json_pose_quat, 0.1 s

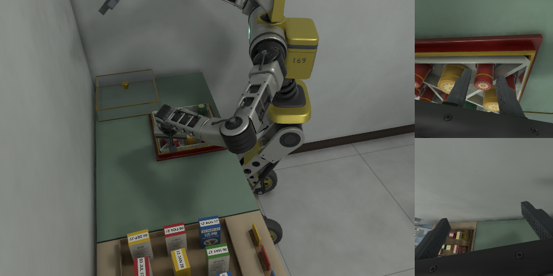R 570 139 1270, 51 70 -50, 52 -71 -47, 110. L 370 257 817, -1 -41 -91, 100 -1 -1, 38. Base. Camera 175 1198 1720, 6 -73 -68, -100 -7 0
{"right": {"position": [0.570, 0.139, 1.270], "rotation": [0.343, -0.850, -0.161, -0.365], "gripper": 0.110}, "left": {"position": [0.370, 0.257, 0.817], "rotation": [0.146, 0.692, 0.690, -0.153], "gripper": 0.038}, "base": [0.000, 0.000, 0.000]}

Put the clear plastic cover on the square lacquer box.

{"left": {"position": [0.371, 0.255, 0.828], "rotation": [0.147, 0.692, 0.690, -0.153]}}
